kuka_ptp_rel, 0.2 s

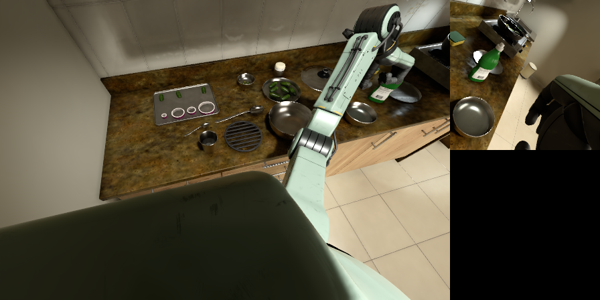R joints -46 60 75 -37 -100 27, 687 447 1119, 17 -11 -98, 98 -3 17, 15, tips 22 32 129, 23 80 131, 8 52 90, -13 48 79. Torso joints 560. Base. Head 76 58. Camera 46 67 1526, 13 51 -85, 97 -24 0

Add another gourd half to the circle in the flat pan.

PTP_REL {A1 -0.02, A2 -0.01, A3 0.07, A4 -0.02, A5 -0.04, A6 -0.02}
GRIP(15.3)
SET_base({forward -13.9, left 0.0, turn_left -0.03})
